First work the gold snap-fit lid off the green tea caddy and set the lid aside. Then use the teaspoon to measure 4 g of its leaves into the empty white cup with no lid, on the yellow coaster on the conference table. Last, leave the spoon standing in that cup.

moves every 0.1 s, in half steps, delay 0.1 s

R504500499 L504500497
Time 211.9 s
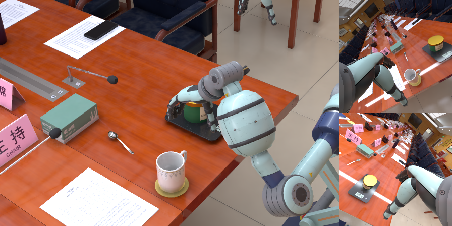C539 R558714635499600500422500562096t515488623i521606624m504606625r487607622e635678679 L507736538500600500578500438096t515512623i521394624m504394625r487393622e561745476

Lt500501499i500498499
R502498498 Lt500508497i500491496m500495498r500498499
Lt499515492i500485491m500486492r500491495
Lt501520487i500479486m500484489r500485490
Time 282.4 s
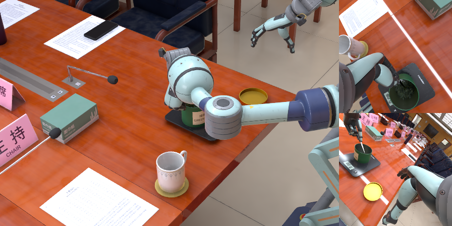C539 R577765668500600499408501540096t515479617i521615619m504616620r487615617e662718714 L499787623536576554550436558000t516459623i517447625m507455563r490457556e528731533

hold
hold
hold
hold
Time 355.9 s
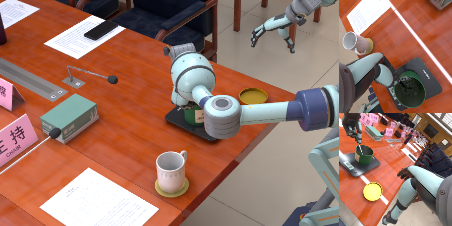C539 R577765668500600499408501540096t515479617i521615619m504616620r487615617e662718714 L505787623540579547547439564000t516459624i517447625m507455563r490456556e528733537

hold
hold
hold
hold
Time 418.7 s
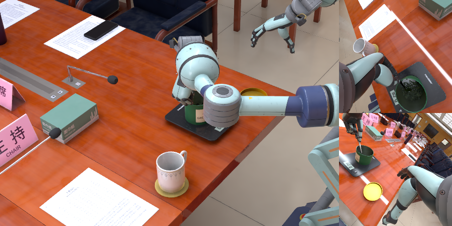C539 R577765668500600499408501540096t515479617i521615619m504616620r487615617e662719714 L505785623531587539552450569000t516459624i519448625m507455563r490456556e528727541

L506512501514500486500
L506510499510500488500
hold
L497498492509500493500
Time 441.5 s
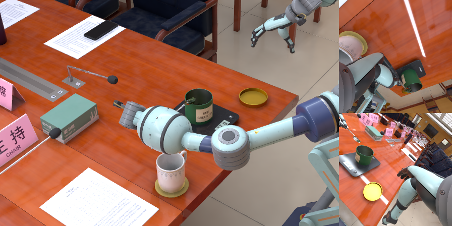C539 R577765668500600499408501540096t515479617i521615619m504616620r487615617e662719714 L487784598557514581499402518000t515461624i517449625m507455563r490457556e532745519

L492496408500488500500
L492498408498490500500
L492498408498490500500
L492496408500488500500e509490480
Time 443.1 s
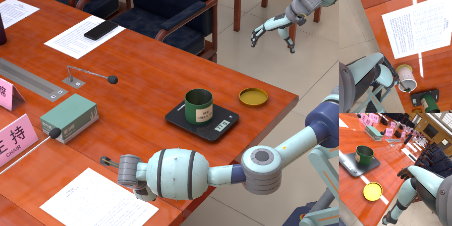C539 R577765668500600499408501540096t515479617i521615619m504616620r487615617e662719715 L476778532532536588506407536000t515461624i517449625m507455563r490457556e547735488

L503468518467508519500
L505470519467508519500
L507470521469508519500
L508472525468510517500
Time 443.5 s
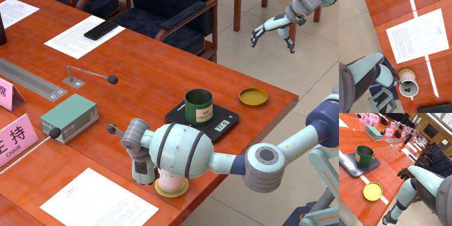C539 R577765668500600499408501540096t515479617i521615619m504616620r487615617e662719714 L476772536530561573521421558000t515461624i517449625m507455563r490457556e548732487

L511474529468510517500
L513476528469508519500
L515478528469508523500
L516478528471510525500
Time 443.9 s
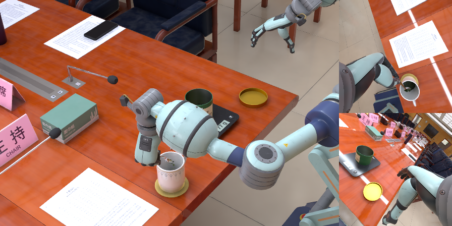C539 R577765668501600499408501540096t515479617i521615619m504616620r487615617e662719714 L478768541524581553536442573000t515461624i517449625m507455563r490457556e547731488

L518478525471510525500
L520480525471508525500
Re496508501 L522484527473508524500e478498530
L523488529473510524500e477500532
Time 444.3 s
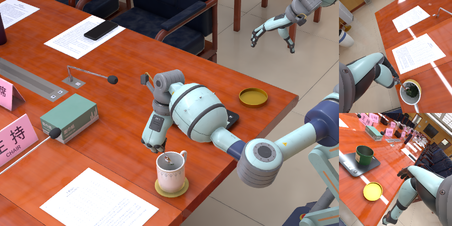C539 R577765668500600499408501540096t515479617i521615619m504616620r487615617e662719714 L481764546511593535549464579000t515461624i517449625m507455563r490457556e546731489

L525490529471510525500e475504536
L527494528471508523500e472506539
L527496528473508524500e472506539
Re494510499 L524500525475508522500e475494536
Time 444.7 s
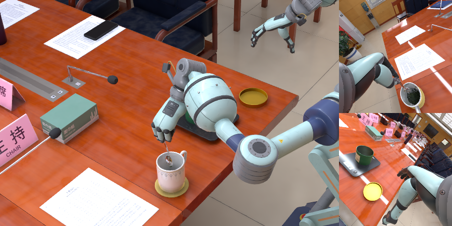C539 R577765668500600499408501540096t515479617i521615619m504616620r487615617e662719715 L485762551495599514559492580000t515461624i517449625m507455563r490457556e544730492

Re494510499 L521502521478506518500e477478536
L516500514486504512500e481480531
L509500505e486488525
L497490492505500493500
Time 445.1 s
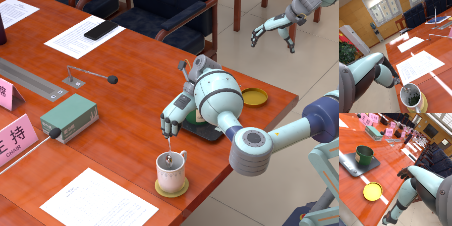C539 R577765668500600499408501540096t515479617i521615619m504616620r487615617e662719715 L489763556480598499562514577000t515461624i517449625m507455563r490457556e542727496

L485472480516500483500
L475462471525500476500
L473460472528502473500
L480468491526500474500
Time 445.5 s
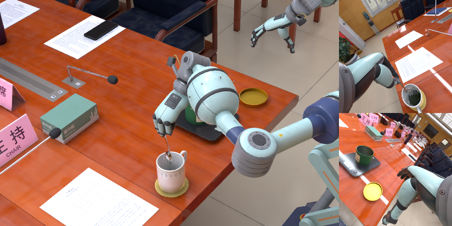C539 R577765668500600499408501540096t515479617i521615619m504616620r487615617e662719714 L485757552494599511563495577000t515460624i517449625m507455563r490457556e543726493

L489482518524498474500
L497496547521496477500
L505506568519496479500
L512512577517496481500
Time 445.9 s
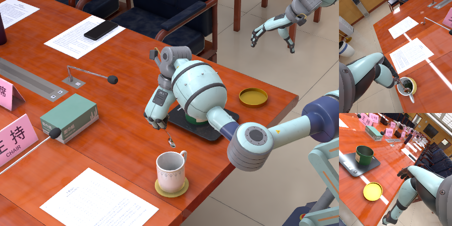C539 R577765668500600499408501540096t515479617i521615619m504616620r487615617e662719715 L483754559512595528558470576000t515460624i517449625m507455563r490457556e541724496

L514512579515496481500
L517512580512494484500e468494570
L519512584510494488500
L524508587509494491500
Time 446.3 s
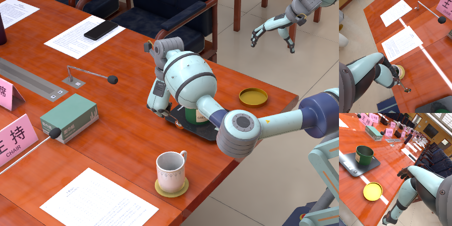C539 R577765668500600499408501540096t515479617i521615619m504616620r487615617e662719715 L487757578523589539550455574000t515460624i517449625m507455563r490457556e535723507

L528508589507494493500
L528506591504494497500
L531504594500494500500
L533504596498494500500e483482600
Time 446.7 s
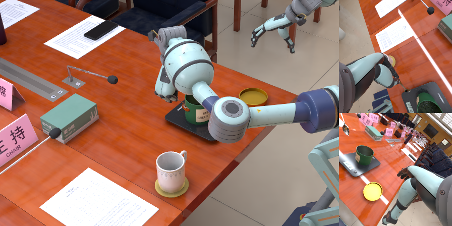C539 R577765668500600499408501540096t515479617i521615619m504616620r487615617e662719715 L492759598525587543545450574000t515460624i517449625m507455563r490457556e531723521

L536506598498494502500e489472601
L531520582495496507500
L523542557491496509500
L515560534489498510500
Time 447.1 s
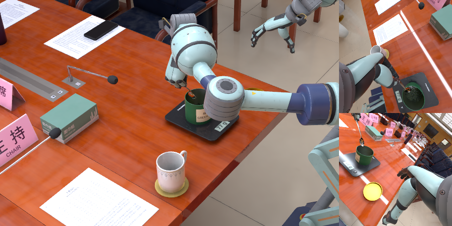C539 R577765668500600499408501540096t515479617i521615619m504616620r487615617e662719714 L499763618521589540543455578000t515460624i517449625m507455563r490457556e529719537

L513564518487500510500
L512558512489500508500
L512548510495500505500
L509538509502500500500
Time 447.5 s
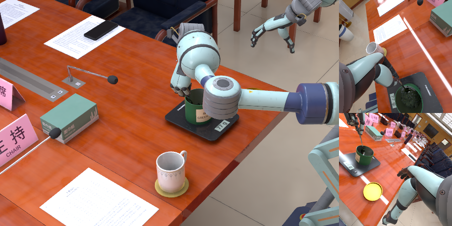C539 R577765668500600499408501540096t515479617i521615619m504616620r487615617e662719714 L500777622515593533545464582000t515460624i517449625m507455563r490457556e528724545

L509530505507500495500
L504522501513500490500
L504520501518500487500
L504516501518500487500t503482493i502515494e500518498
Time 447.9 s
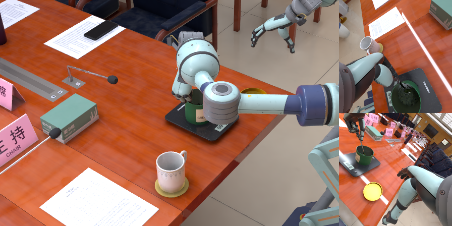C539 R577765668500600499408501540096t515479617i521615619m504616620r487615617e662719715 L502783624520590539543456579000t515460624i517449625m507455563r490457556e528728545

L504514499517500489500e498516500
L504512501517500489500e500520502
L506516501516500487500e500526502
L504508501513500492500e501524506
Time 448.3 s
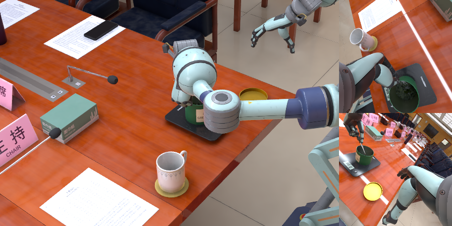C539 R577765668500600499408501540096t515479617i521615619m504616620r487615617e662719715 L503787625528582550539443573000t515460623i516448626m507455563r490457556e528731540

hold
L499496492509500493500
L493494483520500485500
L491494481520500487500
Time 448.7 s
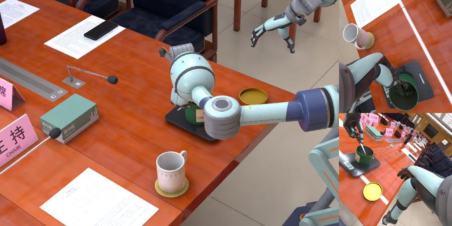C539 R577765668500600499408501540096t515479617i521615619m504616620r487615617e662719715 L502787625533576556535435567000t515459623i516448626m507455563r490457556e528734537

L494496489511500494500
L501498496
hold
hold
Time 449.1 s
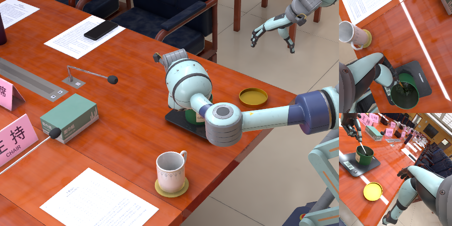C539 R577765668500600499408501540096t515479617i521615619m504616620r487615617e662719715 L501787623536570562531429562000t515459623i517448626m507455563r490457556e528736532

hold
hold
L493502483520500485500
L483506468540500469500
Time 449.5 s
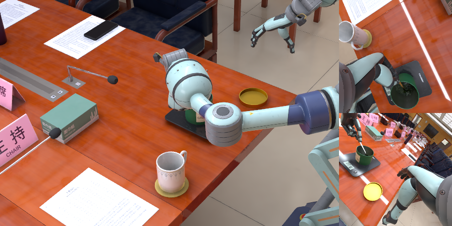C539 R577765668500600499408501540096t515479617i521615619m504616620r487615617e662719715 L501786623537568563531427561000t515459623i517448626m507455563r490457556e528736532

L479512459545500467500
L482514460544502469500t504484493i503517492
L481502469536506474500
L480488479527510480500
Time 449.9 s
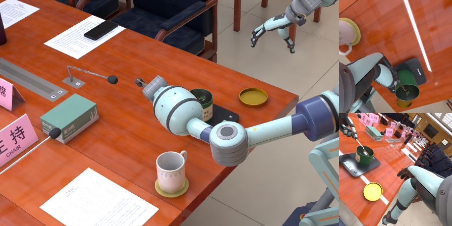C539 R577765667500600499408501540096t515479617i521615619m504616620r487615617e662719715 L497788616551534579510406534000t515460623i518448625m507455563r490457556e531743522

L481482485520514485500
L484482486516512487500
L491486491511508492500
hold
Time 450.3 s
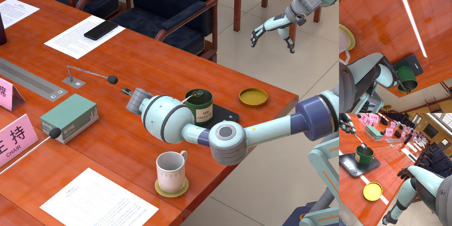C539 R577765668500600499408501540096t515479617i521615619m504616620r487615617e662719715 L492784613560516578501402519000t515460623i518448625m507455563r490457556e531746525

L506498499500500500500
L506498497t505484493i501516493
hold
hold
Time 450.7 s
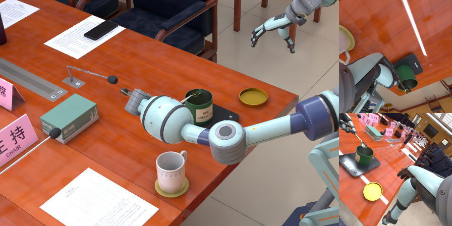C539 R577765668500600499408501540096t515479617i521615619m504616620r487615617e662719715 L493783613561515578501402519000t515459623i522449625m507455563r490457556e531747526

Lt502487495
Lt502493498i496508496
hold
Lt504494498i497508496
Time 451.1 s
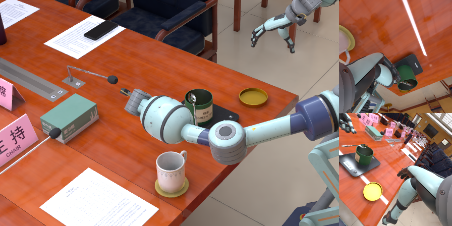C539 R577765668500600499408501540096t515479617i521615619m504616620r487615617e662719715 L492784613561515578501402519000t512451620i522456623m507455563r490457556e531746526

Lt506493497i499510495
hold
hold
Lt506498500i501504499m500499498r500499499
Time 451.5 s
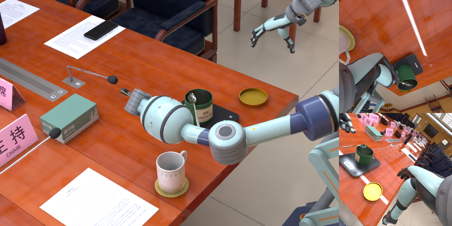C539 R577765668500600499408501540096t515479617i521615619m504616620r487615617e662719715 L492784613561515578501402519000t509452620i519456623m507455563r490457556e531746526

Lt506507502i500495502
Lt505507502m500500501r500501501
Lt505505502m500501504r500502503
Lm500501505r500502504
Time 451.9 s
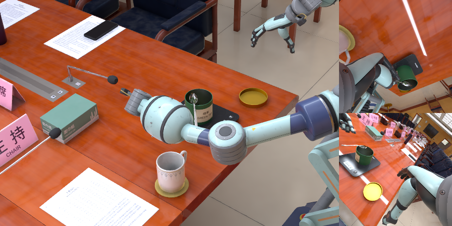C539 R577765668500600499408501540096t515479617i521615619m504616620r487615617e662719715 L492784613561515578501402519000t509456621i519455623m507455562r490457556e531746526

Lt504503502i500497502r500501503
Lt504504501m500500502r500501502
Li501497502
Lm500500501r500500501
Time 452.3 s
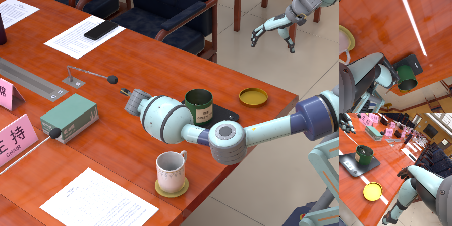C539 R577765668500600499408501540096t515479617i521615619m504616620r487615617e662719715 L492784613561515578501402519000t509456621i519454624m507456567r490459559e531746526

hold
Lt504502501
Lt503502501
Li501497501
